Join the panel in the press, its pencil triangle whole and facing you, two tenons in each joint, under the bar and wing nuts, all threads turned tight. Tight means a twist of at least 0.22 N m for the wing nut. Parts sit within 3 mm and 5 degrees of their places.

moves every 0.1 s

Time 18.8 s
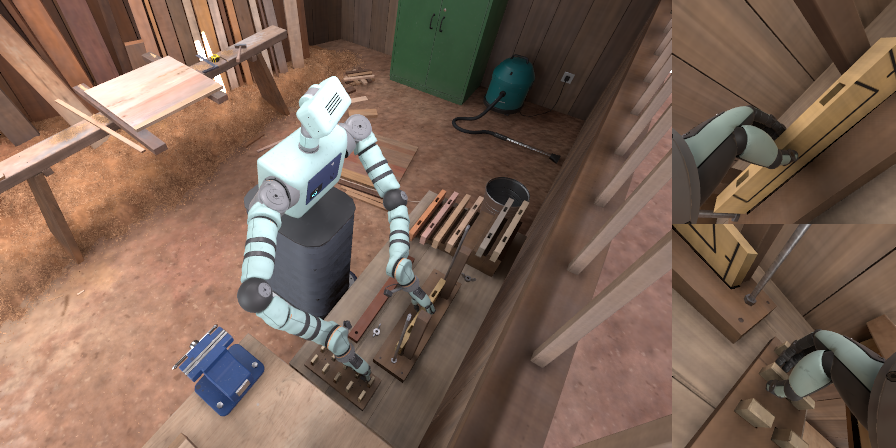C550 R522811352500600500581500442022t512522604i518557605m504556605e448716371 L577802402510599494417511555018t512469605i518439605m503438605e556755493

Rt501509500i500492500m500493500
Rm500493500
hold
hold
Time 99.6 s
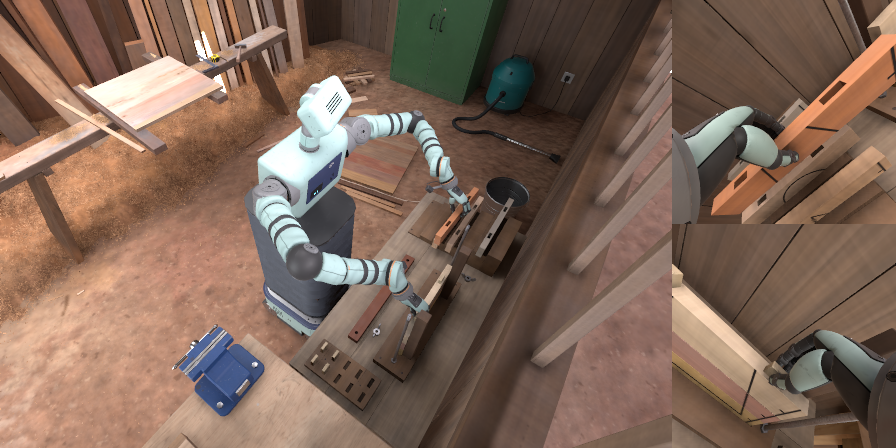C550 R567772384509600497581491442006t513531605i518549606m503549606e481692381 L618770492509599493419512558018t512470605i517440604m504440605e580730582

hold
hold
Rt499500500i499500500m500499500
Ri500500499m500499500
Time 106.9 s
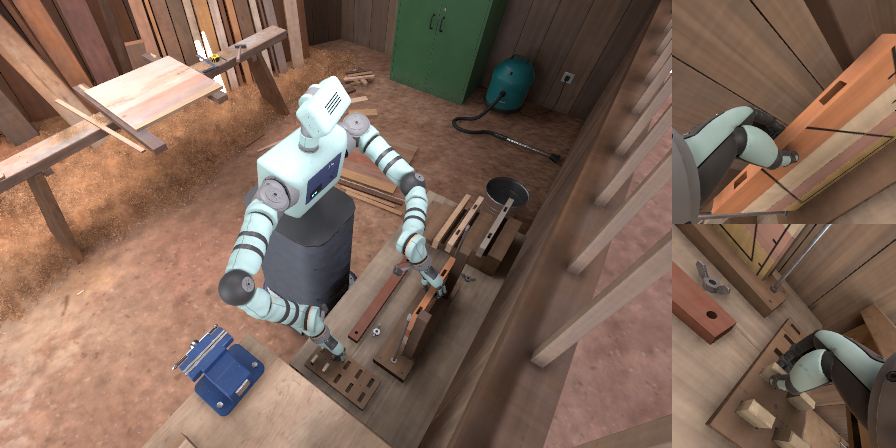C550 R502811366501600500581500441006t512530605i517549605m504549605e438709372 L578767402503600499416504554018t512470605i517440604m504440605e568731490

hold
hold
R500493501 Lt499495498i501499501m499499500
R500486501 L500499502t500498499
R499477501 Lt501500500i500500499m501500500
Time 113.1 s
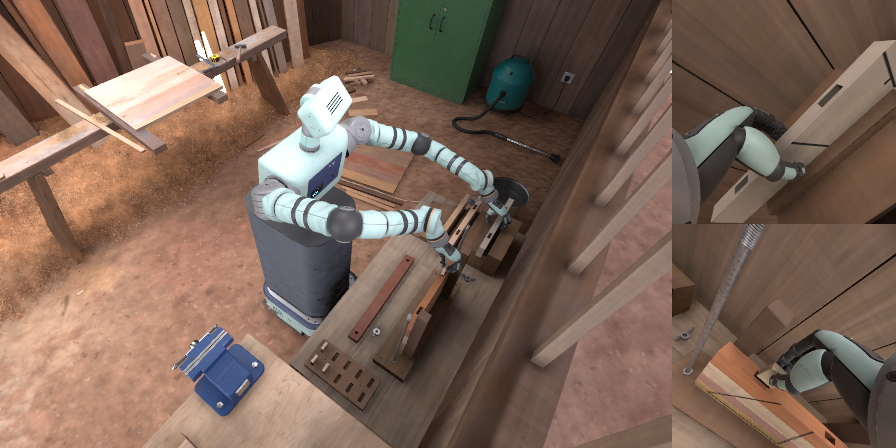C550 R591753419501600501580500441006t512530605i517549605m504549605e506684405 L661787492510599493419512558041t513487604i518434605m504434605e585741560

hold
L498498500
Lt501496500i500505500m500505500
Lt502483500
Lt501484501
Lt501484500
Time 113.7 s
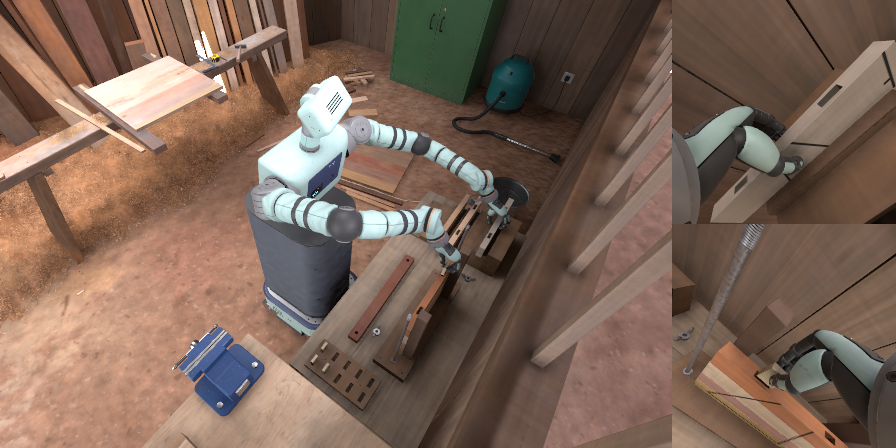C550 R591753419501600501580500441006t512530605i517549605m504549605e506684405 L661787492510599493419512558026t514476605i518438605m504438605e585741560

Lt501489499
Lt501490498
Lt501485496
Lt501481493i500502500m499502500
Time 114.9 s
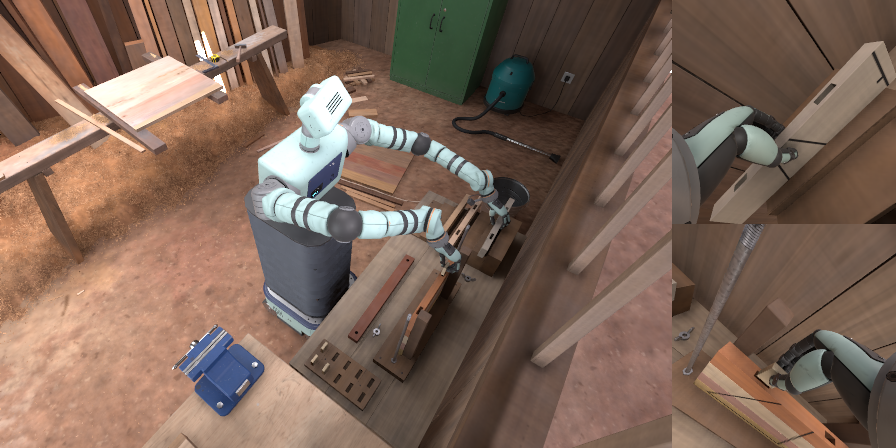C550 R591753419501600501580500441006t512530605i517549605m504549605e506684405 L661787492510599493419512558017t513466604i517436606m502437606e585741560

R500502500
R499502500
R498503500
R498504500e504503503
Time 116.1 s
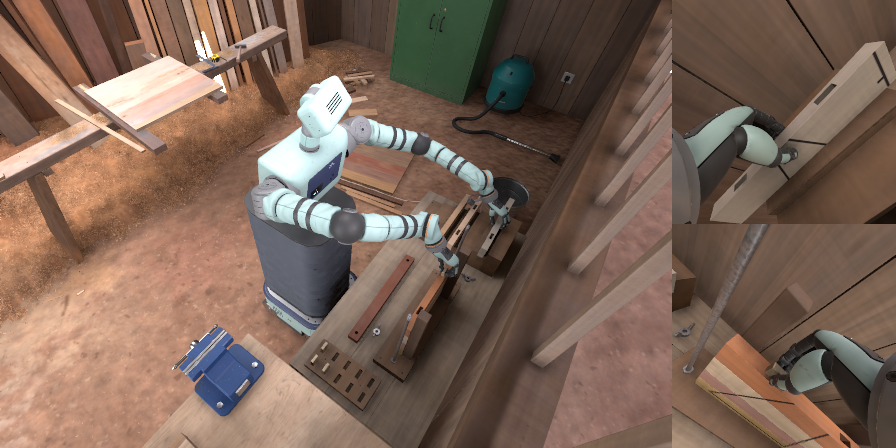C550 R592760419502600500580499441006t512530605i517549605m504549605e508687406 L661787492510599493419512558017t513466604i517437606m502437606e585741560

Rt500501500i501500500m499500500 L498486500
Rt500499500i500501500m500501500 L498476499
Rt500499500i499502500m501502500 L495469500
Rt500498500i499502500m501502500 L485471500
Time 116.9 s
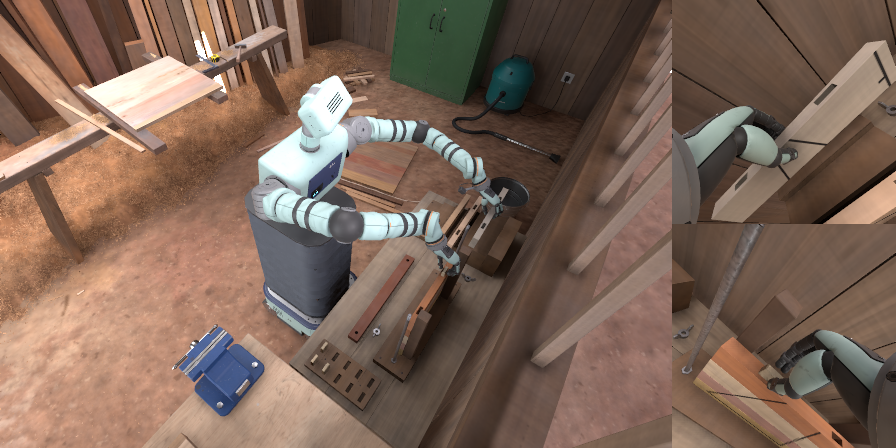C550 R591755418501600500580499441019t512523604i517555605m504555605e506684405 L646770492511599493419513558017t513467604i517437606m502437606e584733572

R478488487t501499500 L448480499
R469496480 L450480498
R462501474 L453481498
R458504472e468494475 L462485499
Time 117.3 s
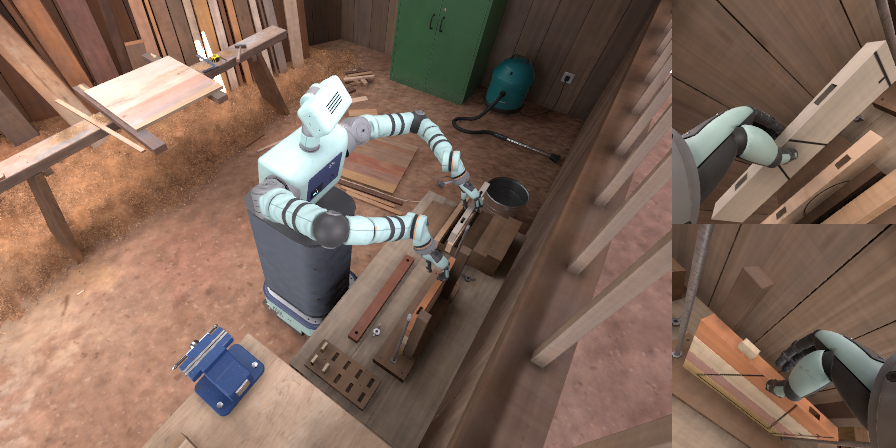C550 R579753410502600500580498441022t513522604i517556605m504556605e495680395 L625762491511599493419513558017t513467604i517437606m502437606e582727580

R456504471e466496476 L473489499
R455504471e462498476 L485493500
R455505472500500501500 L494495500
R455507472
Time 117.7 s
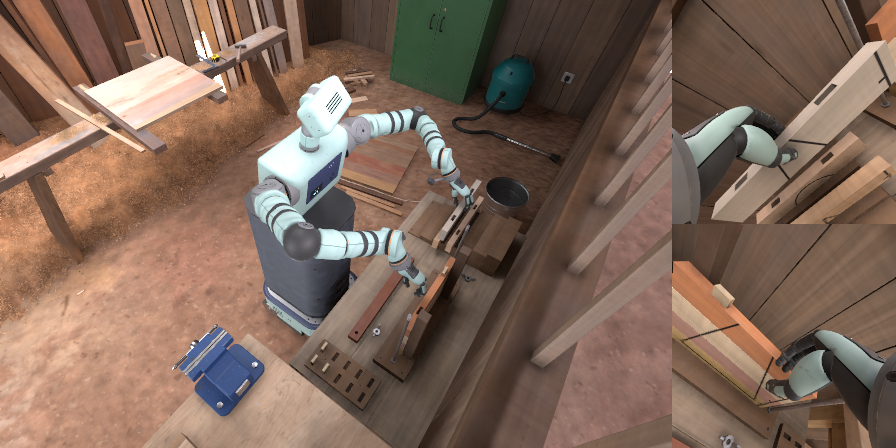C550 R559756398502600500580498441022t513522604i517556605m504556605e478678385 L617760491510599493419512558017t513467604i517437606m502437606e581725582

R456511471
R458517473500500501500
R461523475
R462526475
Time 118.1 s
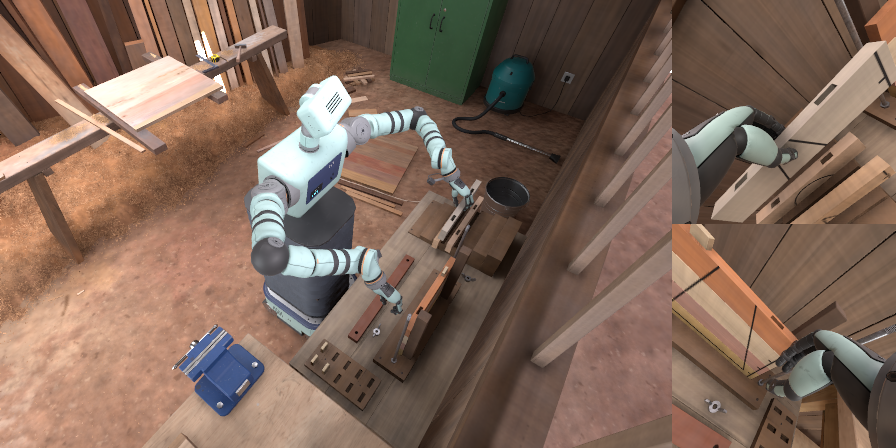C550 R541763386501600500581499441022t513522604i517556605m504556605e460683377 L617759491510599493419512558017t513467604i517437606m502437606e581725581

R462527476e470514492
R462527476
R462526476
R462526476500500501500
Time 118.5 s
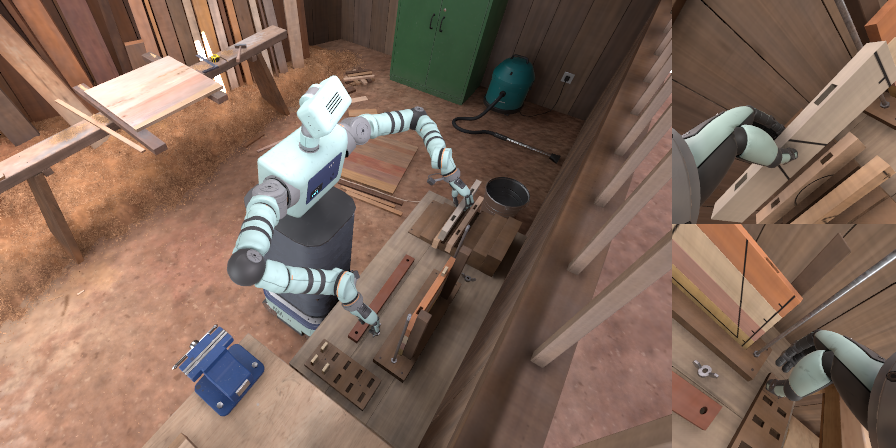C550 R525776375501600500581499441022t513522604i517556605m504556605e445690374 L617760491510599493419512558017t513467604i517437606m502437606e581725581

R463527477
R463527476
R462527476
R463526477
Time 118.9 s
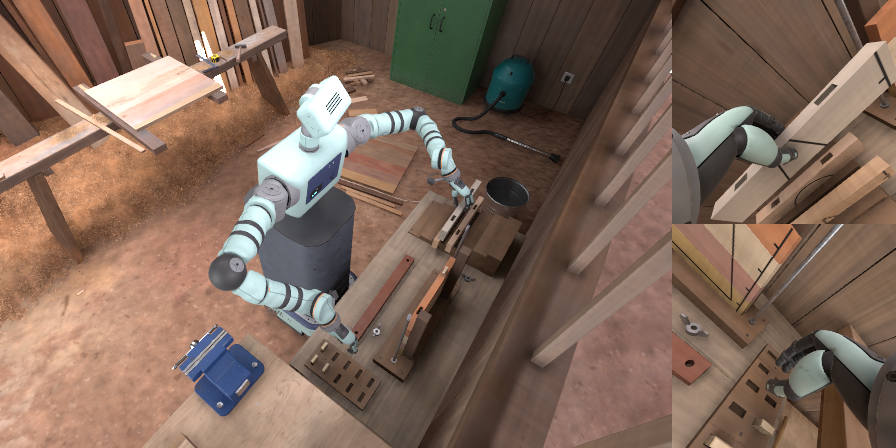C550 R508788364500600500581500441022t513522604i517556605m504557605e433696375 L617759491510599493419512558017t513467604i517437606m502437606e581725581

R465526478
R471525482
R479523487
R487522492
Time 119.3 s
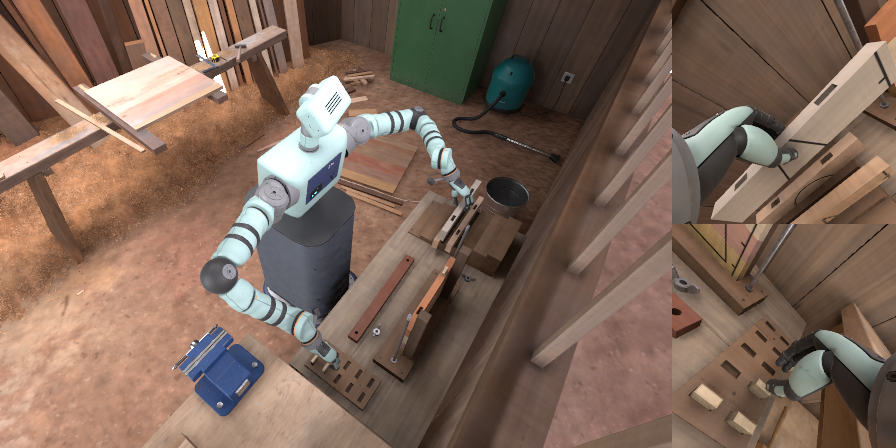C550 R496800356500600501581500441022t513522604i517556605m504557605e428701375 L617759491510599493419512558017t513467604i517437606m502437606e581725581

R493522496499499500500
R497520499e509514496
R499518501500500500500 L499498501
R499511501
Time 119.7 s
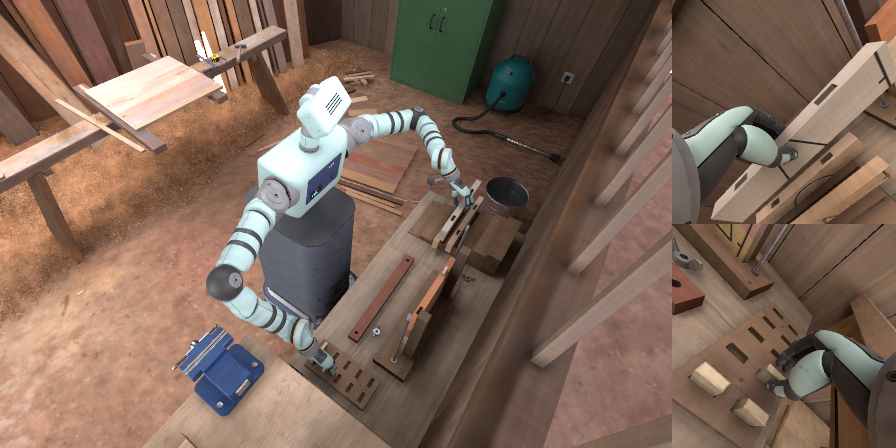C550 R494810355500600500581500442022t513522604i517556605m504557605e430707374 L617760491510599493419512558017t513467604i517437606m502437606e581725581

hold
hold
hold
hold
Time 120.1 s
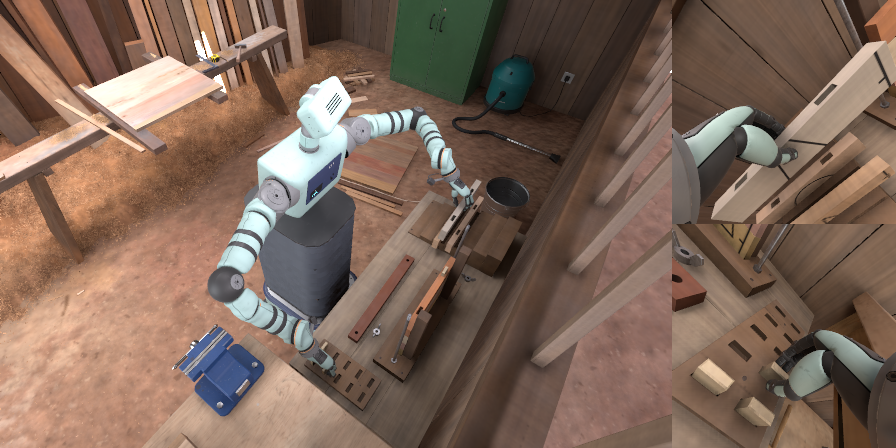C550 R494811355500600500581500442022t513522604i517556605m504557605e431708373 L617759491510599493419512558017t513467604i517437606m502437606e581725581

R500499500
hold
hold
L499498501
R500498502
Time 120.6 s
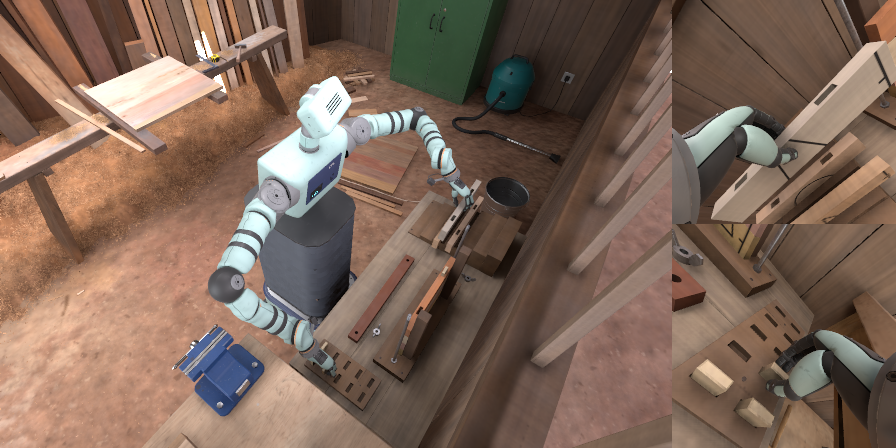C550 R494811355500600500581500442022t513522604i517556605m504557605e431708373 L617760491510599493419512558017t513467604i517437606m502437606e581725581

hold
L500498501
hold
L499498501
Rt501508500i500493500m500492500
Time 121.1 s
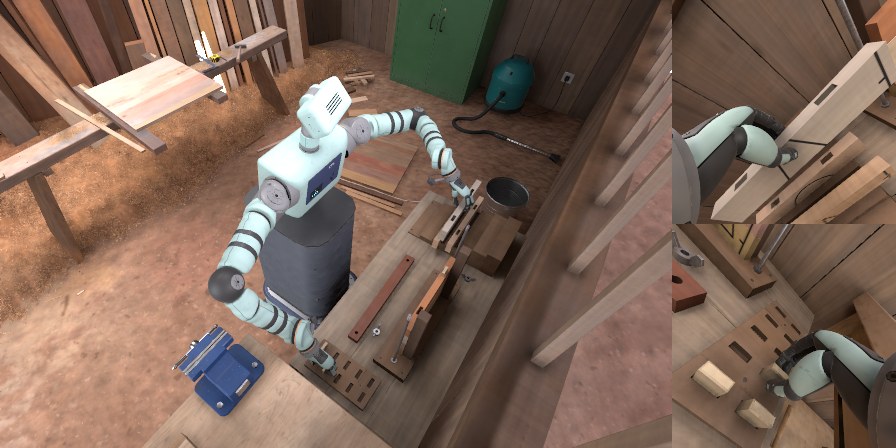C550 R494811355500600500581500442022t513522604i517556605m504557605e431708373 L617760491510599493419512558017t513467604i517437606m502437606e581725581

hold
hold
Rt500504500
hold
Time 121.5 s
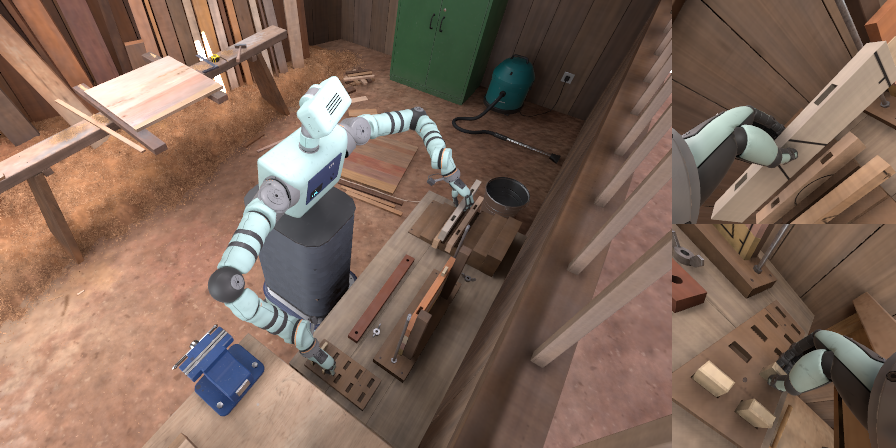C550 R494811355500600500581500442008t514529605i517550605m504549605e431708373 L617760491510599493419512558017t513467604i517437606m502437606e581725581

Rt499504500i501498500m500499500
Rt499505499i501497500
R499499500t499507499i501496500
Rt499507498i500495499m499498500
Rt499507498m499497500
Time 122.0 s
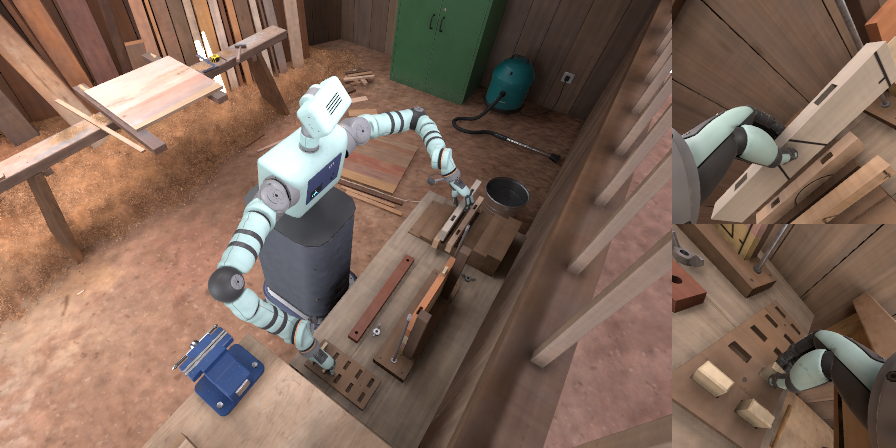C550 R494811355500600500581500442007t513530605i519549606m503550606e431708373 L617760491510599493419512558017t513467604i517437606m502437606e581725581

Rt499507497i498494498
Ri498495497m500496498
hold
R499496501
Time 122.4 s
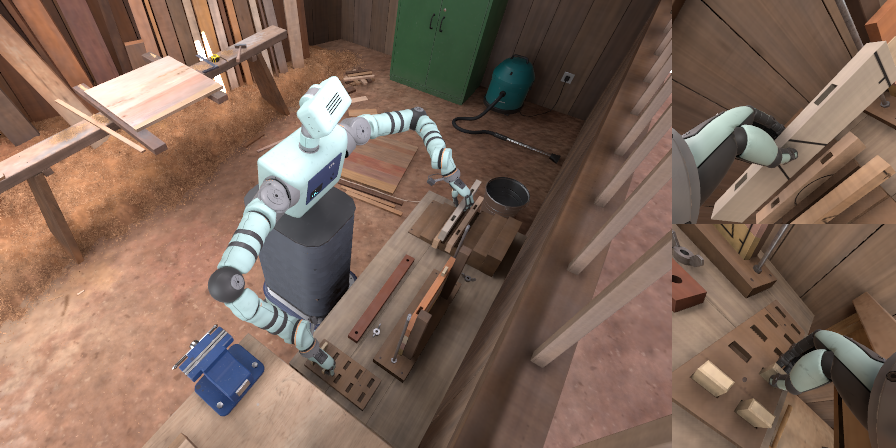C550 R494811355500600500581500442006t512530605i517549605m502549606e431708373 L617760491510599493419512558017t513467604i517437606m502437606e581725581

R499491501
R500481500
R500471501
R504464504
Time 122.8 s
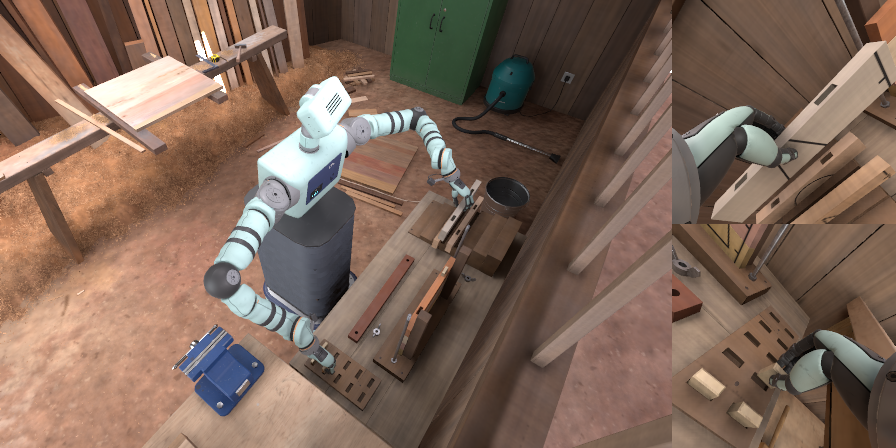C550 R494804355500600500581500442006t512530604i517549605m502549605e428703375 L617760491510599493419512558017t513467604i517437606m502437606e581725581

R511461508
R521462514
R530465520
R535467523
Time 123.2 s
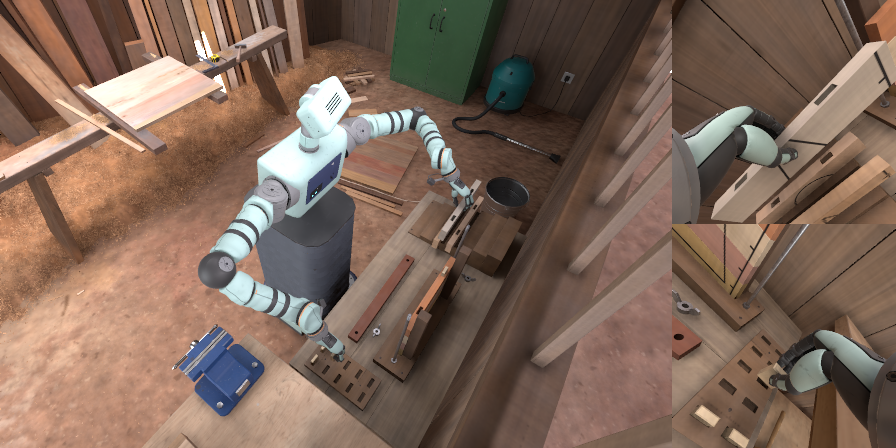C550 R503788361500600500581500442006t512530604i517549605m502549605e428695376 L617760491510599493419512558017t513467604i517437606m502437606e581725581

R537468524
R537467524
R536466524
R536467524
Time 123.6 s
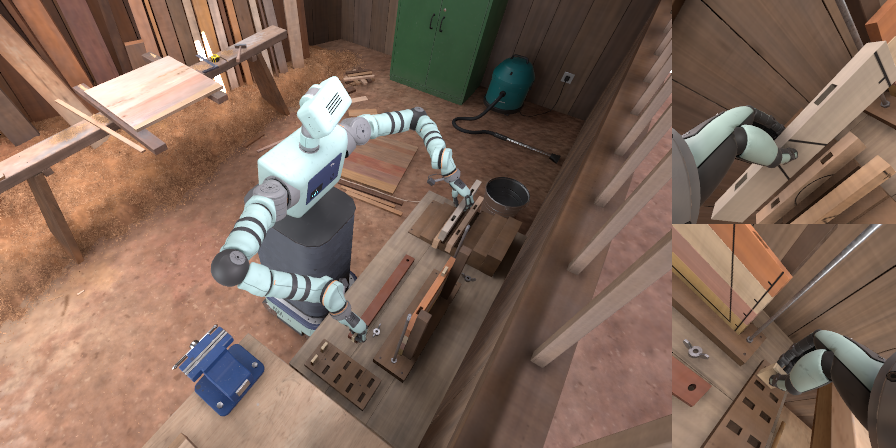C550 R520774371500600500581500441006t512530604i517549605m502549605e438690375 L617760491510599493419512558017t513467604i517437606m502437606e581725581

R537467524
R537466523e534482504
R536467524e536481507
R536467524e537481510
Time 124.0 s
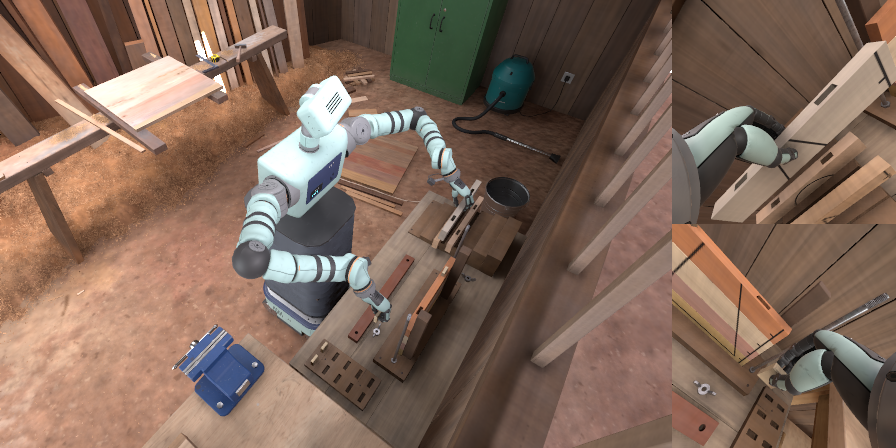C550 R537759381500600500581500441006t512530604i517549605m502549605e453682377 L617760491510599493419512558017t513467604i517437606m502437606e581725581

R536467523
R536472517
R535480508
R535489498
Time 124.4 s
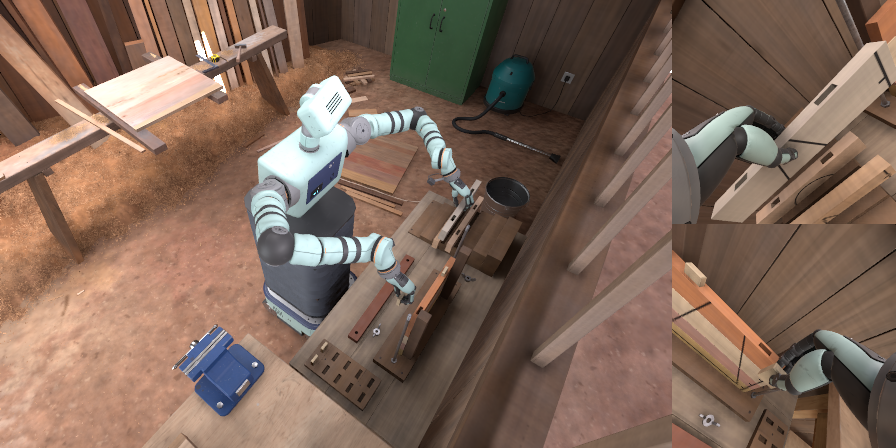C550 R553748388500600500581500441006t512530604i517549605m502549605e467676382 L617760491510599493419512558017t513467604i517437606m502437606e581725581

R535496490
R528502488
R517505490
R508505494
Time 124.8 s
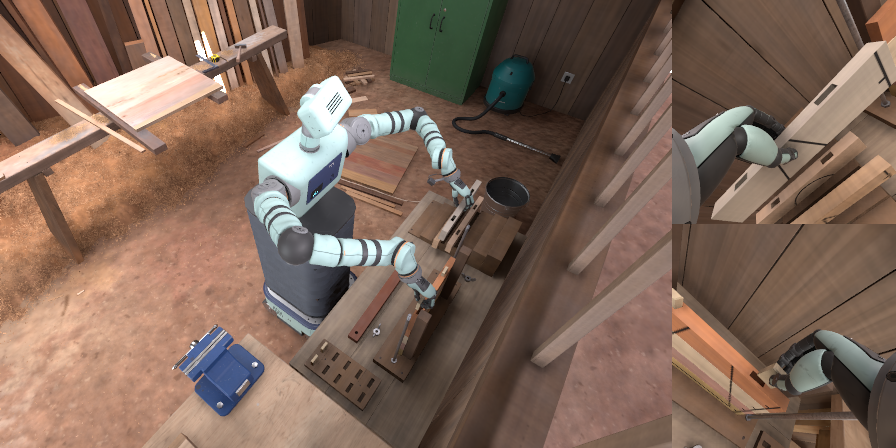C550 R566749384499600500581501442006t512530604i517549605m502549605e477679384 L618760491510599493419512558017t513467604i517437606m502437606e581725581

R502502498
R499500499
hold
hold
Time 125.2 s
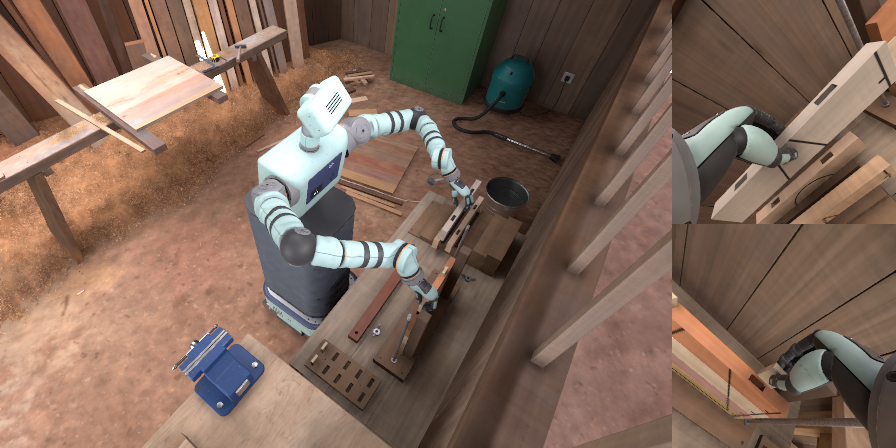C550 R567750384500600500581500442006t512530604i517549605m502549605e478680384 L617760491510599493419512558017t513467604i517437606m502437606e581725582

hold
hold
hold
R497499499
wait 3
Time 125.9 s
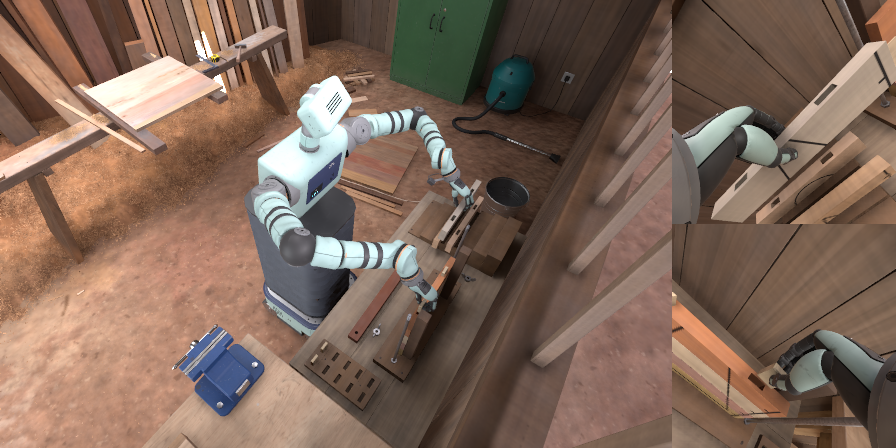C550 R567750383500600500581500442006t512530604i517549605m502549605e478681384 L617760491510599493419512558017t513467604i517437606m502437606e581725582

R498504502499498501500
R498508503498496501500
R498506502
R498502501
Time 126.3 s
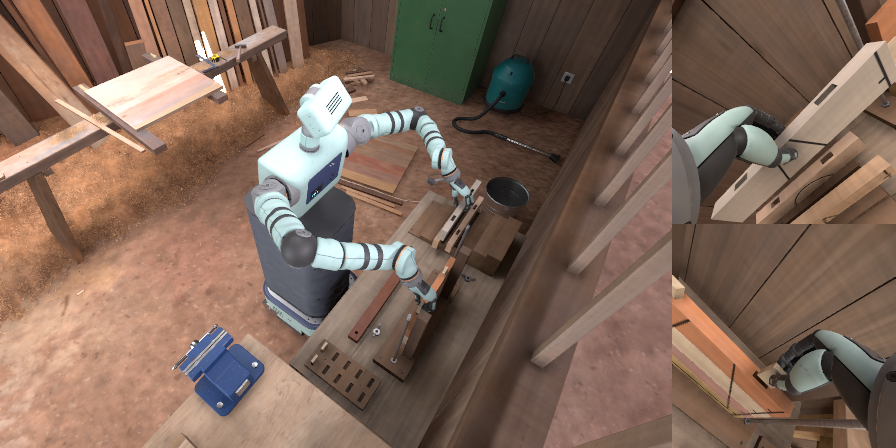C550 R567753384499600498583500444006t512530604i517549605m502549605e479682383 L618760491510599493419512558017t513467604i517437606m502437606e581725581

hold
hold
hold
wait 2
R499500501
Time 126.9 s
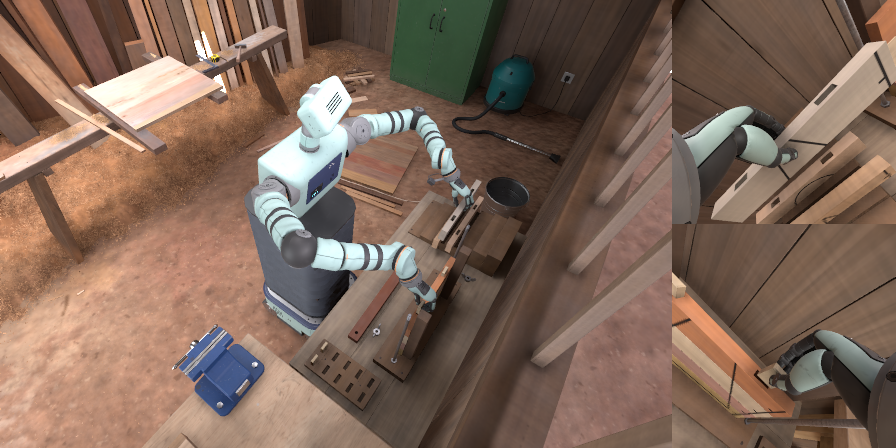C550 R567753384499600498583500444006t512530604i517549605m502549605e479682383 L617760491510599493419512558017t513467604i517437606m502437606e581725582

R500501501
R499501500
R499502500
R498503500
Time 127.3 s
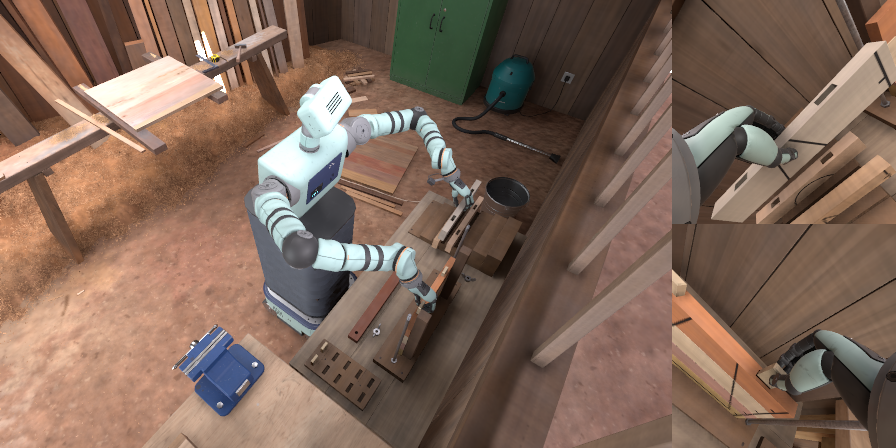C550 R567755384499600498583500444006t512530604i517549605m502549605e479683383 L617760491510599493419512558017t513467604i517437606m502437606e581725581

R498505500
R498507500
R499508501
R499507500
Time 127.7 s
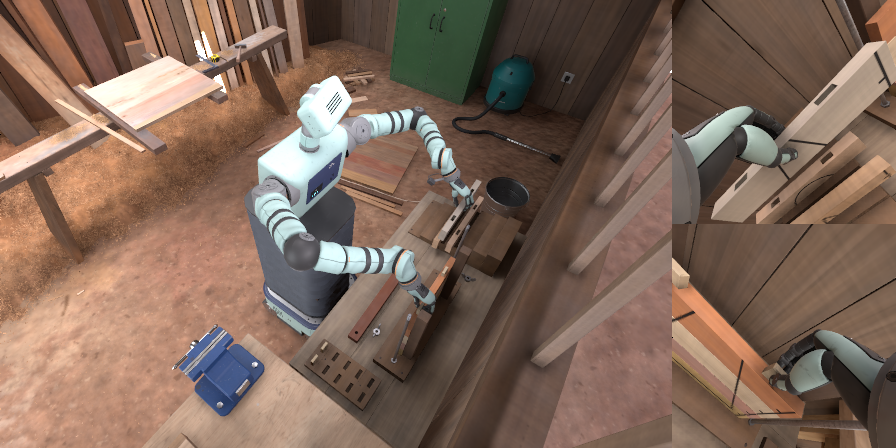C550 R567758385499600498583500445006t512530604i517549605m502549605e480684383 L617760491510599493419512558017t513467604i517437606m502437606e581725582

R498507500
hold
hold
hold
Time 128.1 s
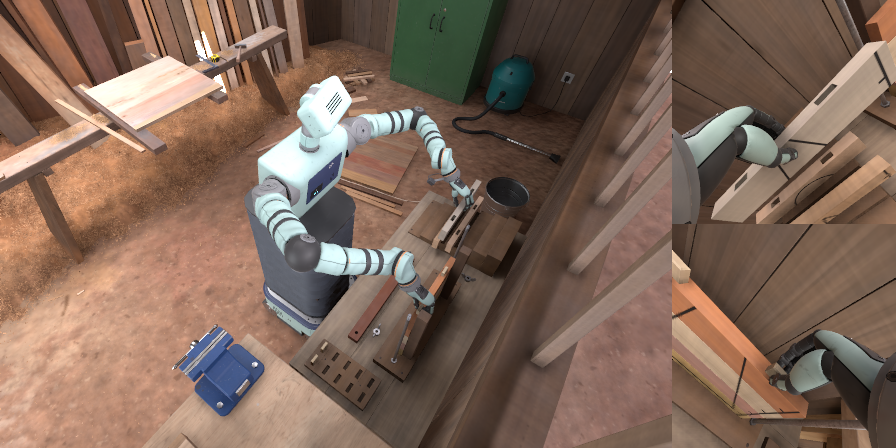C550 R567760384499600498583500444006t512530604i517549605m502549605e480685383 L617760491510599493419512558017t513467604i517437606m502437606e581725582

Rt499501500i501500501m501500500
Rt500501500i501500500
Rt500499500i500500499m500501500
Rt500499500i499501499 L497497498
Rt500498500i499502500m499502500 L491494489
R498497500t500498500i500503500m499503500 L484490478
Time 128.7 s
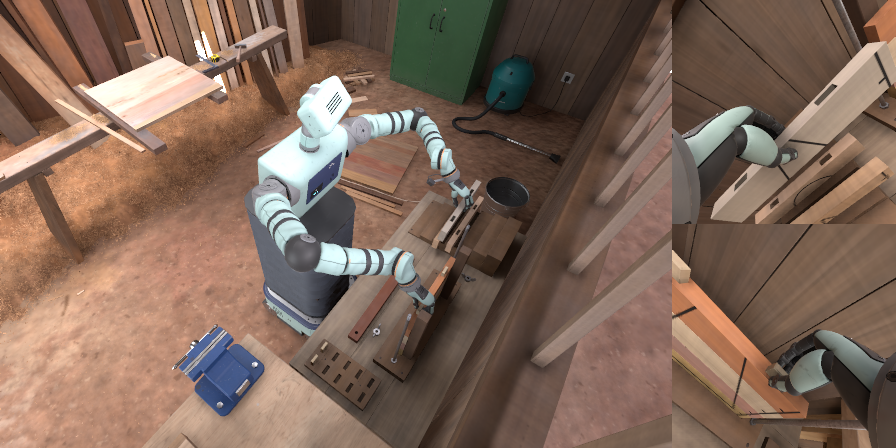C550 R567760385499600498583500444010t512528605i517551605m503550605e480686383 L616759489510599493419512558017t513467604i517437606m502437606e582726580

R497487500t500494500i500506501m500506500e500492503 L477487468500500499500
R494478501m501506500 L473485462
R486481505 L470483459499501499500
R477491509t501498500i501501500m501502500 L469484458
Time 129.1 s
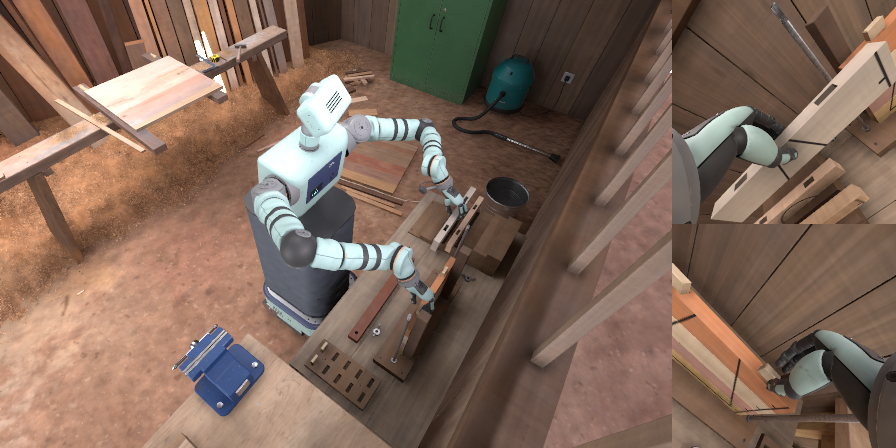C550 R564754385499600498583500444021t512523605i517556605m503556605e477681383 L605754473511599493420513558017t513467604i517437606m502437606e588728564

R468501510 L470484457499500499500
R460510509500501500500 L470484457499500499500
R456518503 L470483458
R456524496 L470484458499501499500
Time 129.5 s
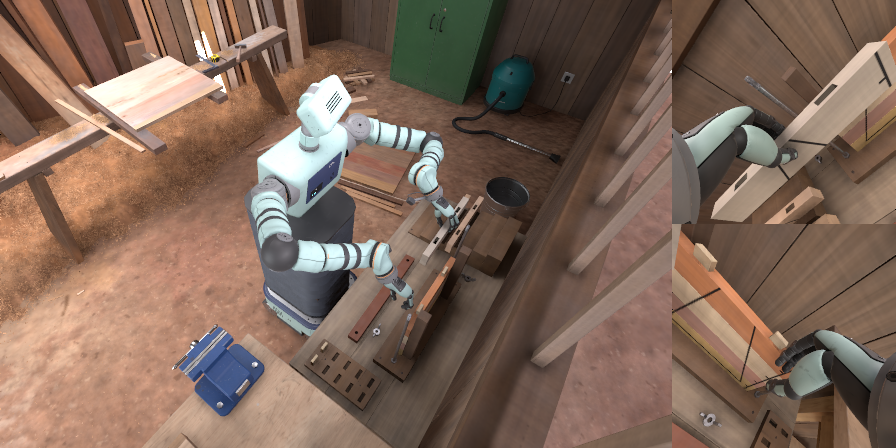C550 R548758389500600498583499444021t513522605i518556605m503557605e466681379 L593748454512599492420514558017t513467604i517437606m502437606e591727540

R457528492 L470486457
R458529490501501500500 L471488457499500499500
R459529489 L473491456499500499500
R459529489 L474493455
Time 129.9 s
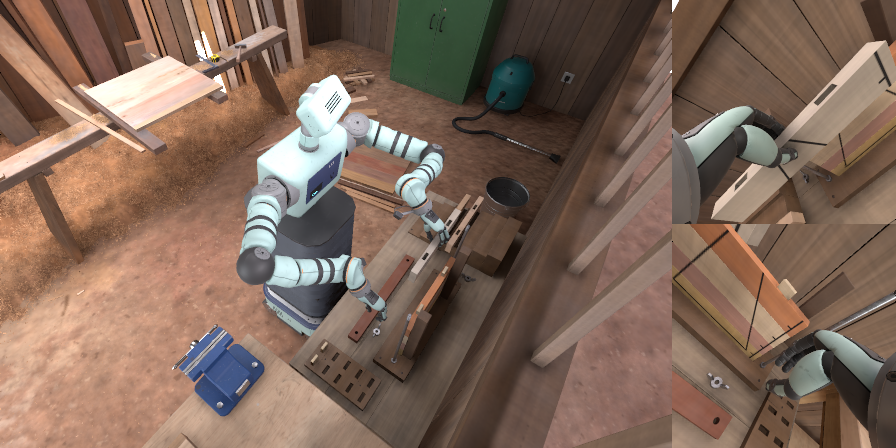C550 R530771384500600499582499443021t513522605i518556605m503557605e451688375 L580744435513599491420516558017t513467604i517437606m502437606e587723517

R459529489 L474494455499501499500
R459528489501501501500e472512499 L475495456498501499500
R459528489e472511500 L480496460
R460528489e473512501 L489496465
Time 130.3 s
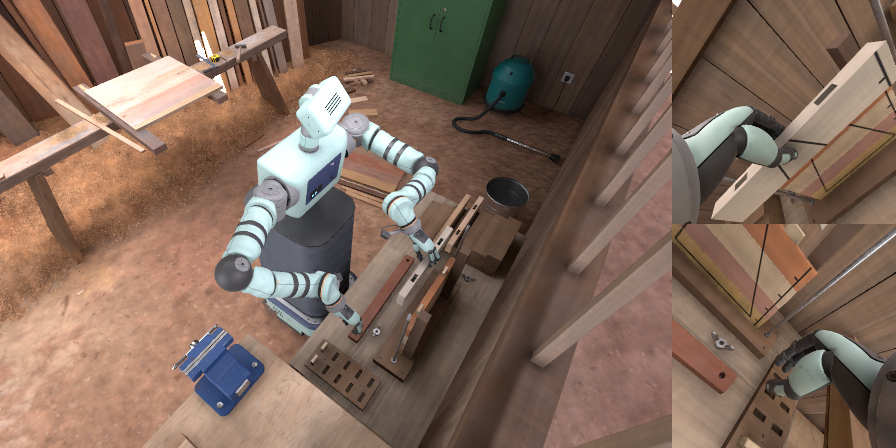C550 R512785379500600500582500442021t513522605i518556605m503557605e437695374 L570743414514599491421517559017t513467604i517437606m502437606e578721498

R460527490e477511503 L502496470
R462528491500501500500e480510502 L514500476
R470526492 L518502484499500499500
R479523494 L515502491
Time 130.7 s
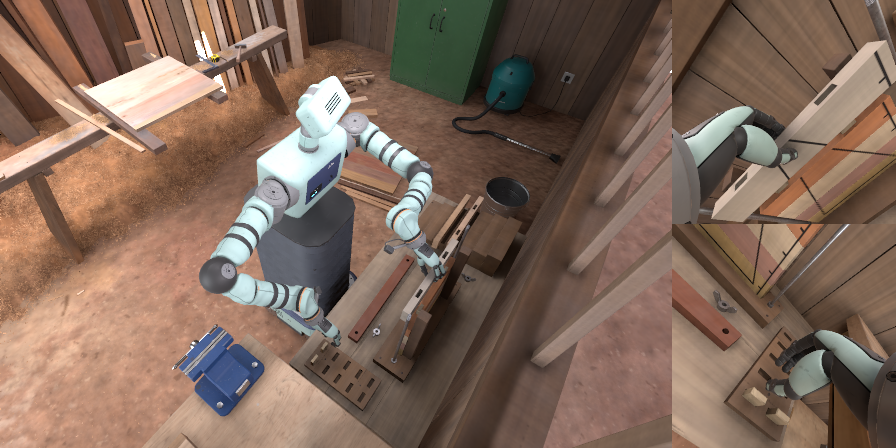C550 R496797374500600500581500442021t513522605i518556605m503557605e427699375 L573743403515598491421517559017t513467604i517437606m502437606e572718491

R487523498 L509507497
R493521500 L503506501
R497520501 L501504502
R500517501 L500501502
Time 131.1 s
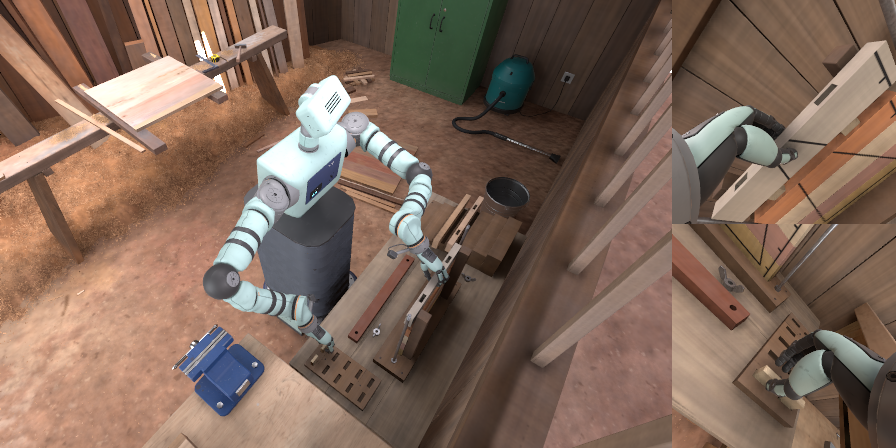C550 R492808373500600500581500442021t513522605i518556605m503557605e429705374 L575746401515598490421518559017t513467604i517437606m502437606e572720491

R500510501
hold
hold
L500498502
hold
